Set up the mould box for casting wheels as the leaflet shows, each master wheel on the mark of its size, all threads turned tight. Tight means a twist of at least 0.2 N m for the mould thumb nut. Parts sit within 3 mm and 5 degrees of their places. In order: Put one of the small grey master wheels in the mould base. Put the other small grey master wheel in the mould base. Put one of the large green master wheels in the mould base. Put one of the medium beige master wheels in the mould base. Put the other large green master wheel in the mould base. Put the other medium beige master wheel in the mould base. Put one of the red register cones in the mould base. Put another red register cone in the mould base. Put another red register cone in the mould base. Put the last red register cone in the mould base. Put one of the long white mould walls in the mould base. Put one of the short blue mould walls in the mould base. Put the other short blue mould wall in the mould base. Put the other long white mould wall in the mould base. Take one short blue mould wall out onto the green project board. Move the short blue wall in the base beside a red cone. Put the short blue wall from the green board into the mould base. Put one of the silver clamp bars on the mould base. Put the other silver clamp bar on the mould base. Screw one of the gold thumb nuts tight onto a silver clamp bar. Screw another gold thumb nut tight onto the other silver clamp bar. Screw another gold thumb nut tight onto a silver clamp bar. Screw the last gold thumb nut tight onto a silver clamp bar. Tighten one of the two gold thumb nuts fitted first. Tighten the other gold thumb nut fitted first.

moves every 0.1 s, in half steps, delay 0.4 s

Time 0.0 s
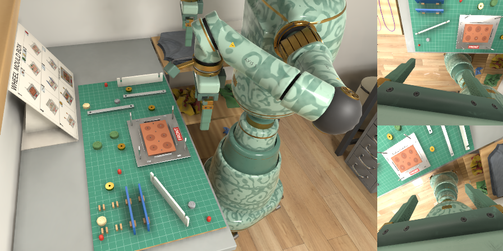C545 R506637497499600500493500600110e508574569 L516638402501600500492500600110e575599364

hold
B502504506
B507512520
R501500496 B514523536
B518532549
B520537555
B518534553
L505496505 B515526541
B509515524
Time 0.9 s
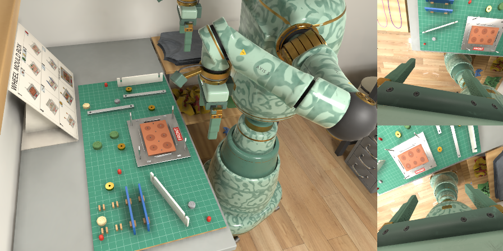C545 R503637481499600500484500599110e498574552 L521638387501600500483501599110e584599354

hold
hold
hold
hold
hold
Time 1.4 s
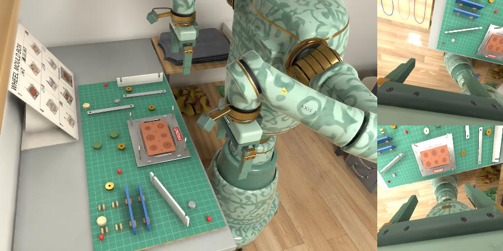C545 R501637457499600500472500596110e487574528 L531638366501600500471500596110e597599343

hold
L501498502
hold
hold
hold
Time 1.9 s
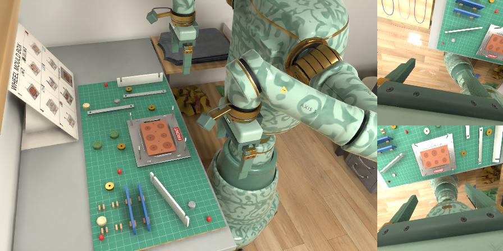C545 R501637458499600500472500596110e487574528 L531638367501600500471500596110e597599343

R500504500 L500502500
R501512502e504502499 L501512502e495522497
R500526500e504508499 L500526500e493542496
R498538501e501520498 L500540500e492554494
R498548501e497528497 L498548499e493558496
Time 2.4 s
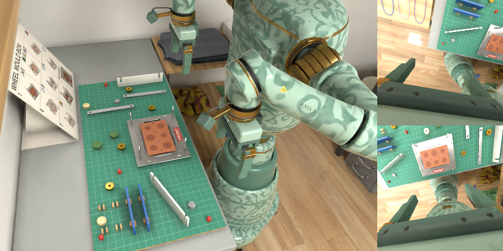C545 R501637458499600500472500596110e487574528 L531638367501600500471500596110e597599343

R500552500e495534495 L500552500e493560496
R500550500499500498500e495536495 L500550500499500498500e493558496
R500546500e493536496 L500548500e493556496
R501542502e493534496 L500542500e495552495
R501536502e493530496 L501536502e497548497
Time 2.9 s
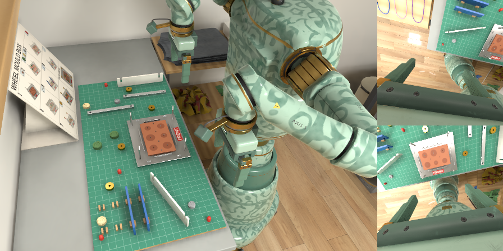C545 R501648458500600500472500596110e487580528 L530649367501600500471500596110e595613341

R501532502e495528495 L501532502e497542497
R500532500e495528495 L500534500e497542497
R500534500e495530495 L500534500e495544497
R500538500e493532496 L500538500e495548497
R501540502e493534496 L502538499e497550497
